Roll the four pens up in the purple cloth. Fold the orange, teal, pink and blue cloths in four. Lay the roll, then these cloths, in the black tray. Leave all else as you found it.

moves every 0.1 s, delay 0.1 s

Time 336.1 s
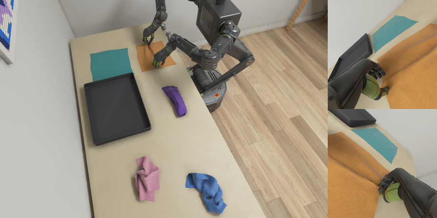C559 R468759557498600499406498466000t516545622i521559625m504557624r488554622l473556609e491690641 L490758500498600499594502534035t515478624i521428626m504428626r487427621l472426609e560696449

hold
hold
Lt500504500i500496499m500496499r500496500l501496500
hold
Li500497500m500497500
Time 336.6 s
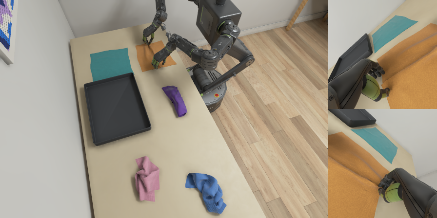C559 R468759557498600499406498466000t516545622i521559625m504557624r488554622l473556609e491690641 L490758500498600499594502534045t515483624i521423625m504423625r487422621l472420609e560696449

L500500500
hold
L501500501
L501501501
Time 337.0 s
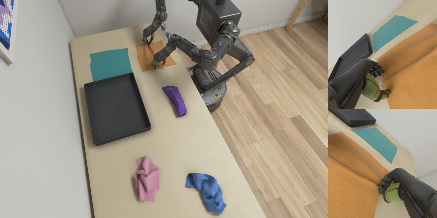C559 R468759557498600499406498466000t516545622i521559625m504557624r488554622l473556609e491690641 L490758500498600499594502534049t515485624i522421625m504421625r487420621l473419609e560696449

L501502500
L501502500
L500502500
L500502501e498497502
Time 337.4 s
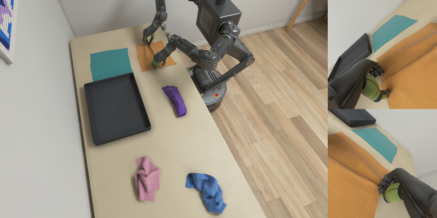C559 R468759557498600499406498466000t516545622i521559625m504557624r488554622l473556609e491690641 L490759500498600499594502534049t515485624i522421625m504421625r487420621l473419609e560696449

L501503501e498498502
L501502500
L501502500
L501503500
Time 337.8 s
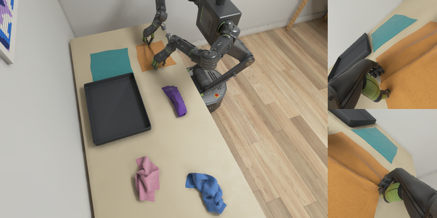C559 R468759557498600499406497466000t516545622i521559625m504557624r488554622l473556609e491690641 L490760501498600499594502534049t515485624i522421625m504421625r487420621l473419609e560696449

R500499500
Lt501501501
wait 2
R501499500 Lt501497500i499502500m500501500r500506500l500506500
L502504500t501492499i499504500m500502500
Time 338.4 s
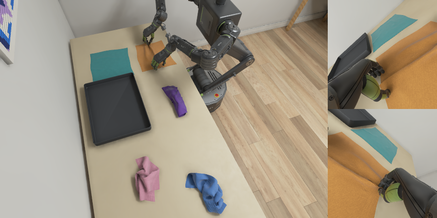C559 R468759557498600499406497466000t516545622i521559625m504557624r488554622l473556609e491690641 L490760501498600500594502534049t515485625i521421625m504421625r487420621l473419609e560696449

Lt501487498i499506499m500503499
Lt501487498i500506499m500504499r500503500
Lt501487498i500506499m500505499r500503500l500502500
Lt501494500r500504500l500503500
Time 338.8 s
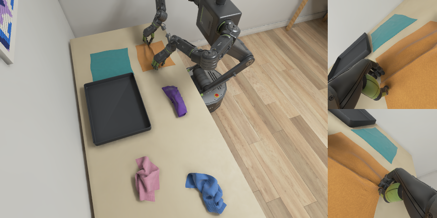C559 R468759557498600499406498466000t516545622i521559625m504557624r488554622l473556609e491690641 L490761501498600499594502534031t515473623i521428625m504425624r487427621l473425609e560696449

Lt500499500i500502500m500503500r500504500l500504500
Lt500503501r500504500l500504500
Lm500502501r500503500l500503500
L502502500t500505502i500499501m500501501r500501500l500501500
Lt500506502r500497500l500498500
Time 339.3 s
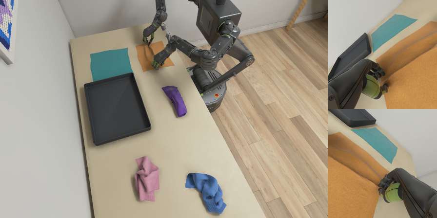C559 R468759557498600499406498466000t516545622i521559625m504557624r488554622l473556609e491690641 L490761501498600499594503534027t516471623i521430625m504428625r487432621l473430609e560696449

L503503500t499507502r500496500l500496500
L503503500500500499500t500504501r500501500l500501500
Lt500505501i500501500m500502500r501500500l499500500
Lt500503501i500503500m500504500r500502500l500502500
Lt500496500m500502500r500503500l500503500
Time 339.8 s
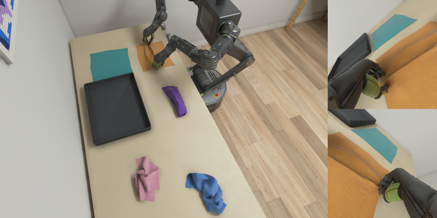C559 R468759557498600499406497466000t516545622i521559625m504557624r488554622l473556609e491690641 L490761501498600499594502534028t515472624i521430625m504429625r488431621l472429609e560696449

L503504501t501489497i500507498m500503499r500504500l500504500
Lt501485496i500509498m500503499r500504500l500504500
Lt501490498i500506499r500503500l500503500
Lt500499500i500502500
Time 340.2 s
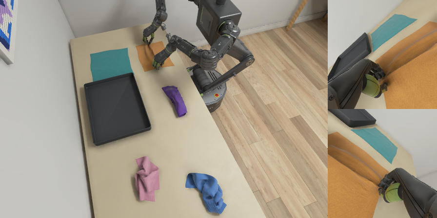C559 R468759557498600499406497466000t516545622i521559625m504557624r488554622l473556609e491690641 L490761501498600499594502534012t516462621i520437624m504433624r488435621l472433609e560696449

Lt499504502i500500501m500500501r500502500l500502500
Lr500502500l500502500
Ll500502500
Lt500497499i500502499m500502500r500502500l500502500
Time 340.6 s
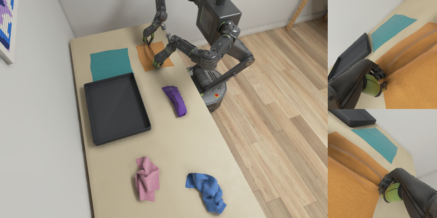C559 R468759557498600499406497466000t516545622i521559625m504557624r488554622l473556609e491690641 L490761501498600499594503534013t516464623i520437625m504434625r488437621l472435609e560696449

Lt500495499i500503499m500503500l500502500
L503503500t501490497i500506498m500504499
Lt501488496i500507498m500504499
Lt501488496i500507498m500504499r500501500
Li500506499l500501500
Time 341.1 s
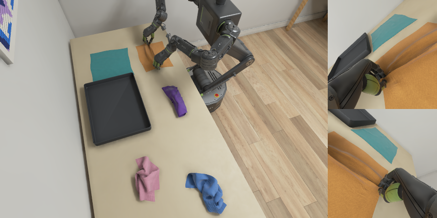C559 R468759557498600499406498466000t516545622i521559625m504557624r488554622l473556609e491690641 L490761501498600499594502534003t517456621i521440624m504437624r488439621l472437609e560696449

Lm500503500r500502500
L503502501i500506498m500504499l500502500
Lt500492497i500507498r500502500
Lm500504499
Ll500501500
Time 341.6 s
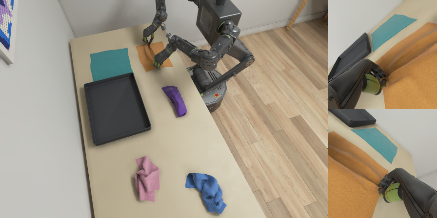C559 R468759557498600499406498466000t516545622i521559625m504557624r488554622l473556609e491690641 L490761501498600499594502534002t517456621i521441624m504437624r488442621l472439609e560696449

hold
Lm500505499
Li500507498r500501500
hold
Lt500491497l500501500
Li499507498
hold
Lt500490496i500508497r500501500l500501500
L502502500m501506498
R500498500 L502500500
R500496500 L501496500
R500493500 L500491500
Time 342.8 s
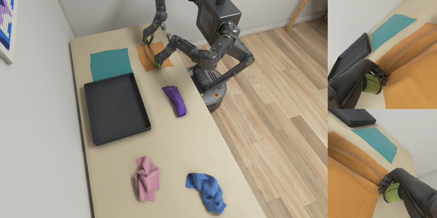C559 R467758557498600499406498466000t516545622i521559625m504557624r488554622l473556609e491690641 L491761501498600499594502534001t518456621i522441624m504438625r488444621l472442609e560696449

R500491500 L499488499
R500491500e501494500 L499488499
R500490500e502491500 L498486499
R498487500 L497483499i499509497r500501500
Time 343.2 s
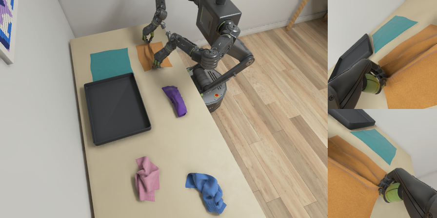C559 R467755557498600499406497466000t516545622i521559625m504557624r488554622l473556609e491688641 L490756501498600499594502534000t518455621i522441624m504441624r488444621l472442609e560694449

R496483499 L495481498
R493479498500500499500 L492478497
R491478497 L490477496501500499500l500501500
R490477497501500499500 L489477495
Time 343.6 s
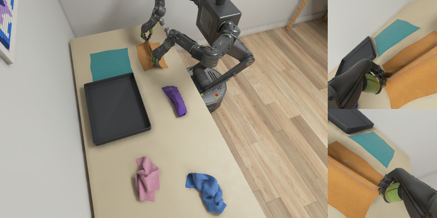C559 R465748556499600499406498466000t516545622i521559625m504557624r488554622l473556609e492684641 L487748499499600499594501534000t517455621i522441625m504441624r488445621l472442609e561691449

R489477496501500499500 L489478495e498488504
R488478496 L488479495
R486480496 L487480495
R485481495 L486481495
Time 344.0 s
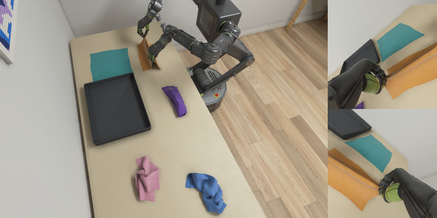C559 R459738554500600500406500466000t516545622i521559625m504557624r488554622l473556609e493681640 L481739497500600500594500534000t517455621i522441625m505441624r488445621l472443609e560686451

R484482494 L484482494
R484484494 L483483494
R483485494e500494490 L483484493
R482485494 L482485493500500500500
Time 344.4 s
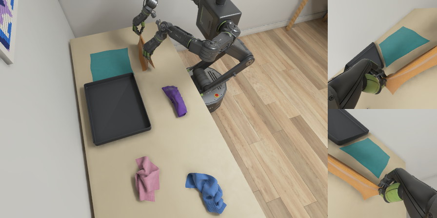C559 R451730551500600500406500466000t516545622i521559625m504557624r488554622l473556609e493678636 L473731494500600500594500534000t517455621i522441625m505441624r488445621l472443609e557684454

R483487494 L484487494
R487491495 L488490495t500490496
R492494497 L493494497
L498497499
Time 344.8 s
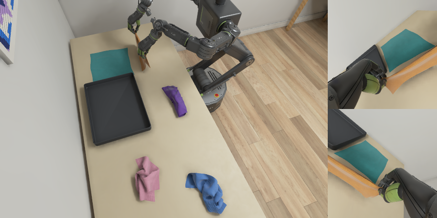C559 R445727549500600500406500466000t516545622i521559625m504557624r488554622l473556609e492677632 L467727492500600500594500534000t517455621i521441625m505442623r488445621l472443609e554683456

hold
hold
Lm500502500
hold
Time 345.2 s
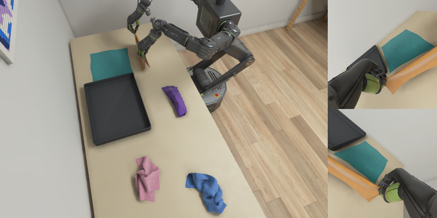C559 R445726549500600500406500466000t516545622i521559625m504557624r488554622l473556609e492677632 L467727492500600500594500534000t517455621i521441625m505442623r488445621l472443609e554683456

hold
Li499510497r500501500
Lm500502499
Ll500501500
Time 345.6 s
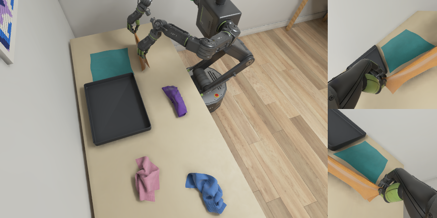C559 R445726549500600500406500466000t516545622i521559625m504557624r488554622l473556609e492677632 L467727492500600500594500534000t517455621i521441625m505442624r488445621l472443609e554683456

Lt500489496m500503499
hold
hold
Lt500489495i499511496r500501500l500501500
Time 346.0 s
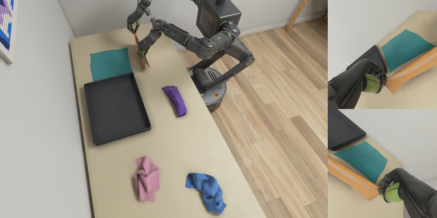C559 R445726549500600500406500466000t516545622i521559625m504557624r488554622l473556609e492677632 L467727492500600500594500534000t517455622i521441625m504443624r488445621l472444609e554683456

Lm500503499
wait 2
R501500501 L501501500
R502502501 L502505500
R503504502 L503509500e501501499
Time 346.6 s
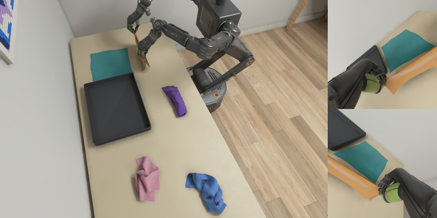C559 R445727549500600500406500466000t516545622i521559625m504557624r488554622l473556609e492678632 L467727492500600500594500534000t517455622i521441625m504443624r488446621l472445609e554684456

R505506503 L505512500
R507507505 L507511502
R510507505 L510510503
R512506505 L512507504
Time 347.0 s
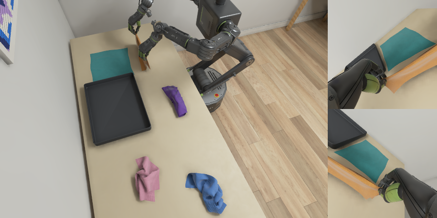C559 R447729550500600500406500466000t516545622i521559625m504557624r488554622l473556609e492679634 L468732492500600500594500534000t517455622i521441625m504444624r488446621l472445609e555684455

R514505506499500501500 L513505504499500501500t501488495
R515504506499500502500 L513503504499500502500
R514503506e503497508 L514503505499500502500
R514504506500500502500 L514504505499500502500
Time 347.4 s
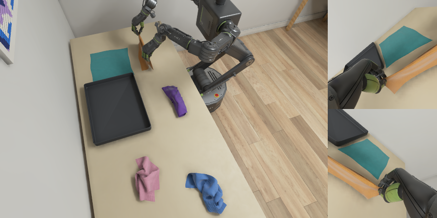C559 R453732552498600499406498466000t516545622i521559625m504557624r488554622l473556609e493679638 L474735494498600499594502534000t517455622i521441625m504444624r488446621l472445609e558686452

R515506506499500503500 L514505505499500503500
R515508506499500503500 L513507505499500503500
R514509506499500503500 L513508505499500503500
R514509505499500504500 L513509505498500503500
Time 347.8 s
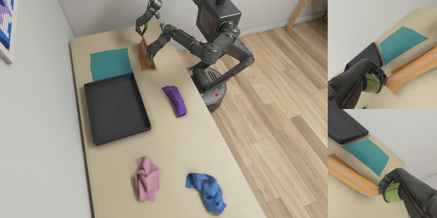C559 R459736554494600498406493466000t516545622i521559625m504557624r488554622l473556609e494680642 L480738496493600498594507534000t517455622i521441625m504444624r488446621l472445609e561687450

R514510505498500504500 L513509504498500504500
R514510505498500504500 L513509504499500504500e505501497
R514510505499500503500 L513510505499500504500e504502497
R514510506499500503500 L513509505498500504500
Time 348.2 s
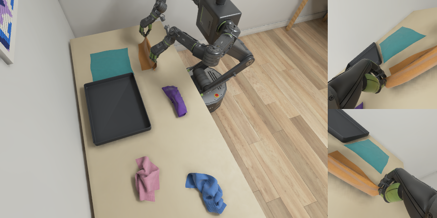C559 R463740556488599495407487467000t516545622i521559625m504557624r488554622l473556609e494681644 L484742498488599496593512533000t517455622i521441625m504444624r488446621l472445609e562688449

R514511506499500504500 L513510504498500503500
R513511505498500504500 L512510504499500503500
R513510505498500504500 L513510504499500504500
R513510505499500504500e499504500 L513510505498500504500
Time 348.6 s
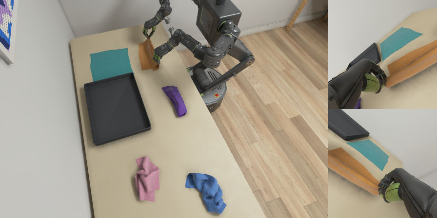C559 R469745558483598493408481467000t516545622i521559625m504557624r488554622l473556609e493684645 L489747500483598494593518533000t517455622i521441625m504444624r488446621l472445609e563691447

R514511505499500504500e498504500 L512510505498500504500
R513511505498500504500 L512510504498500504500
R513511506498500504500 L512510504498500504500
R513510505499500504500 L512510504498500504500
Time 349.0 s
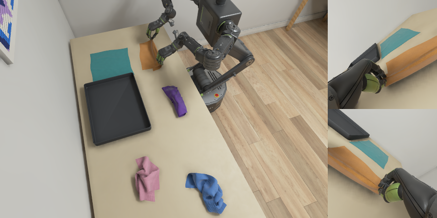C559 R474750560477597491409475467000t516545622i521559625m504557624r488554622l473556609e493687645 L494751501476597492591525532000t517455622i521441625m504444624r488446621l472445609e564694447

R512509505499500504500 L511509504499499504500
R511510505499500503500 L511509504499499503500
R511509505499501503500 L511508504498500503500
R512508504499501503500 L511507504498500503500
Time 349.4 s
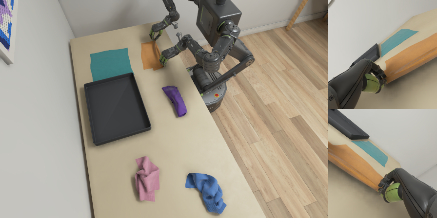C559 R479755562471595489411469468000t516545622i521559625m504557624r488554622l473556609e492692645 L499755503471595490589531533000t517455622i521441625m504444624r488446621l472445609e563699447

R512506504499500503500e498505494 L511506504499500502500e497504500
R511505505 L511505504500500502500e498502501
R510503505500500501500t501511495 L510503503e499503501
R509502504500500501500 L508501503499500501500
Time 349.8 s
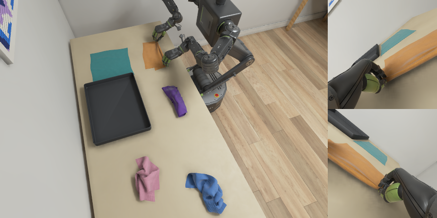C559 R484758563467594488412465468000t516545622i521559625m504557624r488554622l473556609e490695643 L503759504467594488588535532000t517455622i521441625m504444624r488446621l472445609e562701447

R507501502 L506501502
R504500502 L504500501
hold
hold
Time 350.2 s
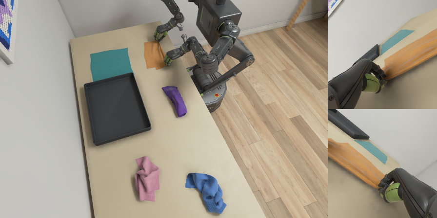C559 R486759564467593488412464468000t516545622i521559625m504557624r488554622l473556609e490696642 L505759505466593488588536531000t517455622i521441625m504444624r488446621l472445609e561702447

L501499500
Rt501511496i499489497 Lt500490496i499510497
R501499500500500499500t501510496i499490497m500499500 L501499500501500499500t500492497i499509498m500501500
R502499501501500498500t501509496 L502499501501500498500t500493498i500508498
R503498501501500497500t500506497i500492497r500501500l499501500 L503498501501500496500t500496498i500506498m500500499r500499500l500499500
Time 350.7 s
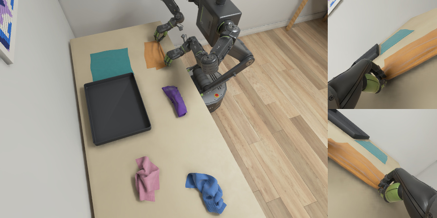C559 R486759564468594488412465468000t516545622i521559626m504557624r488554622l473556609e490696642 L505759505467594488588535532000t516455622i521442626m504444624r488446621l472445609e562702447

R503498501502500495500t499497501i500497499m500502501r500504500l499504500 L503498501502500495500t499503500i500502499m500498500r500496500l500496500
R503498502502500494500t499487502i500504500m500506501r500509500l499509500 L503497501502500495500t499513502i500495500m500493501r500491500l499490500
R503498502502500494500i500503500m500504501r500506500l500506500 L503497501502500495500t499511502i500497500m500496501r500493500l500493500
R503497501502500495500t499484501i500510500m500508500r500509500l500508500 L503497502502500494500t499516501i500490500m500491501r500491500l500492500
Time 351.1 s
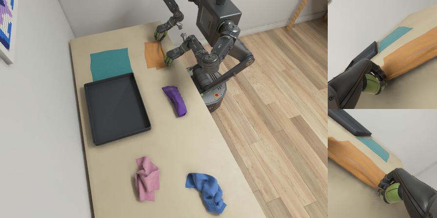C559 R488758565475596491409473468007t515538623i521559625m504561625r488560622l472562609e491694643 L507759506474596491590527533007t515462623i521440625m504440625r488441621l472438609e562701447

R503497501502500495500t500494501i500504500m500503500r500503500l500503500 L503497502502500494500t500506500i500497500m500498500r500497500l501497500
R504497501502500494500t500491500i500508500m500508500r500509500l500509500 L504498501502500495500t500509500i500491500m500491500r500491500l501491500
R504497501502500494500t500497500i500503500m500504500r500504500l500505500 L504498501503500495500t500503500i500497500m500497500r500496500l500496500
R504498501502500494500t500492500i500508500m500508500r500508500l500508500 L504497502503500494500t500508500i500492500m500492500r500491500l500491500
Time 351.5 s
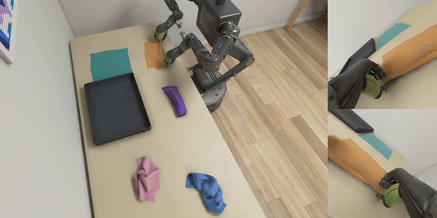C559 R489758565483598494407482467026t515526624i521567625m504567625r488568622l472570609e491692645 L508758506483598493592519533026t515474624i521433625m504433625r488433621l473430610e563699446

R503498502502500495500t500497500i500503500m500503500r500503500l500503500e502492502 L504497502502500494500t500503500i500497500m500497500r500497500l500497500
R503497502502499495500t500493500i500507500m500506500r500506500l500506500 L503497501502500495500t500507500i500493500m500493500r500493500l500493500
R503496501502499495500i500504500r500504500 L503496501502500495500
R503491500501500497500 L502491501
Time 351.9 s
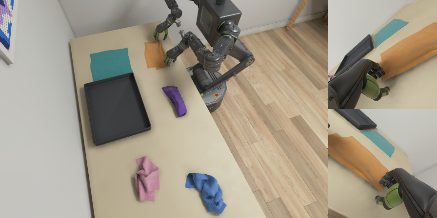C559 R491757566493600497406492466041t515519624i521575625m504575625r488575622l472577609e493689646 L510757507492600497594508534041t515481624i521425625m504425625r488424621l472422610e564697446

R502485501 L501485501e501487502
R501481501 L501480501
R501479501 L501478501
R500478500 L501478500
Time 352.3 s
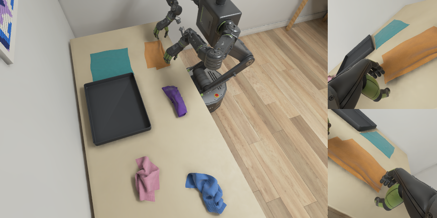C559 R491750566493600497406493466043t515517624i521576625m504576625r488576622l472578609e494685648 L510750507493600497594508534043t515482624i521424625m504424625r488423621l472421610e566691446

R500478500 L501478500
R501482500 L501481500
R501486500 L501485501
R500492500 L501492501
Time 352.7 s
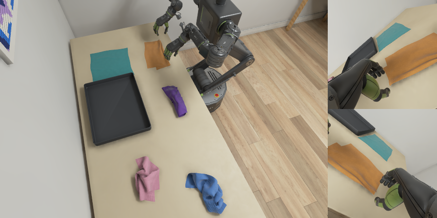C559 R491743566493600497406493466043t515517624i521576625m504576625r488576622l472578609e496681649 L510743507493600497594508534043t515482624i521424625m504424625r488423621l472421610e567688446

R500496501
L500499500
hold
hold
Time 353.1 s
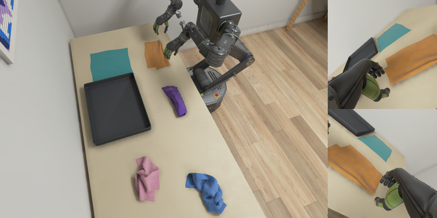C559 R491741566493600497406493466043t515517624i521576625m504576625r488576622l472578609e496681649 L510742507493600497594508534043t515482624i521424625m504424625r488423621l472421610e567687446

L498499499501498500500
R499499501 L494500498502495500500t500499500i500501500m500501500r500501500l500501500
R498499502501500499500 L488501497503491501500
R497498503 L483501496504487502500i500502500m500502500r500502500l500502500
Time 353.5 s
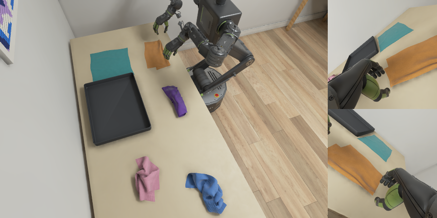C559 R491741566493600497406493466043t515517624i521576625m504576625r488576622l472578609e496681650 L508742506493600499592507539043t515482624i521424625m504424625r488424621l472422610e567687447

R496497504500500499500 L482502496505486502500t500496500m500501500e488500507
R495497504500500499500 L482503496505486502500t500498500i500502500m500502500r500502500
R495497505 L482504495505486502500t500496500i500502500m500501500l500501500
R495497505 L482506495505486502500t500500501m500502500r500502500l500501500
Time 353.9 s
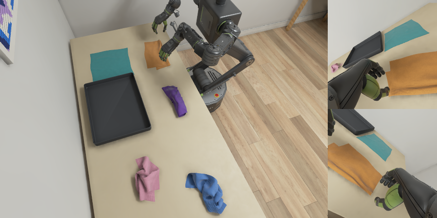C559 R488740568495600498406495466043t515517624i521576625m504576625r488576622l472578609e498681653 L499744505490599505580505560038t515479624i521426625m504426625r488426621l472423610e560689450

R494497506500500499500e506497508 L482508495504486502500t500497500i500502500m500501500l500501500
R492496507e507497510 L483510496504486502500t500501500i500501500l500501500
R489495508e506502511 L487514497503488501500
R488495510 L491518498502492501500t500501500
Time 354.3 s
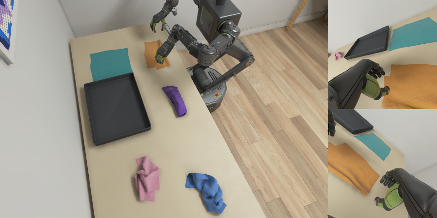C559 R485739571496600498406496466043t515517624i521576625m504576625r488576622l472578609e500681656 L491748503486599509567503574035t515478624i521428625m504427625r488427621l472424609e556691452

R488495509501500500500 L496518499
R490495508 L500517499
R494496505500500500500 L501515499
R497497503 L501512500
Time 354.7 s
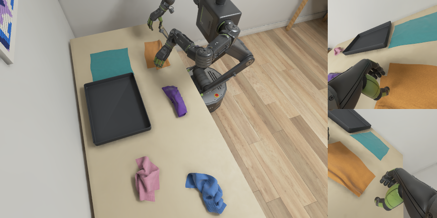C559 R480738575497600499406497466043t515517624i521576625m504576625r488576622l472578609e502682661 L490756503486599509564502577036t515479624i521428625m504427625r488427621l472425609e553696454

L501509500e499503500
L501506500e498500502
L501504500
L501503500
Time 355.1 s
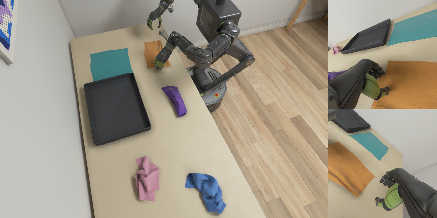C559 R479737575497600499406496466043t515517624i521576625m504576625r488576622l472578609e503682662 L490760503485599509564502577036t515479624i521428625m504427625r488427621l472425609e553698454

hold
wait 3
Lm500500501
R501499499
hold
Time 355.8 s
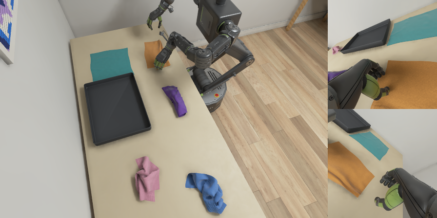C559 R479737575497600499406496466043t515517624i521576625m504576625r488576622l472578609e503683662 L490760503485598509564503577036t515479624i521428625m504428625r488427621l472425609e553698454

hold
L501501500501500502500
L502501500502500503500t500504500i500497500m500496500r500497500l500497500
L503501500502503502500
